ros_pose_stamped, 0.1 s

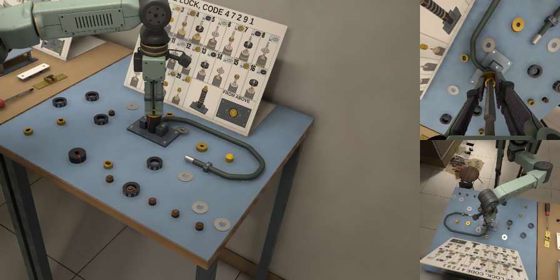R 796 -97 86, 0 0 -100, -81 -59 0, 20. Base. Camera 80 -643 679, 70 37 -61, 52 -85 8
pose: {position: {x: 0.7964, y: -0.0965, z: 0.0862}, orientation: {x: -0.892, y: 0.452, z: 0.000, w: 0.001}}
gripper: {position: 0.0196}
base: {forward: 0.0000, left: 0.0000, turn_left: 0.000}

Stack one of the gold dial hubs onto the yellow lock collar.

pose: {position: {x: 0.7960, y: -0.0974, z: 0.0852}, orientation: {x: -0.892, y: 0.452, z: 0.000, w: 0.001}}
gripper: {position: 0.0488}
base: {forward: 0.0001, left: 0.0002, turn_left: 0.000}
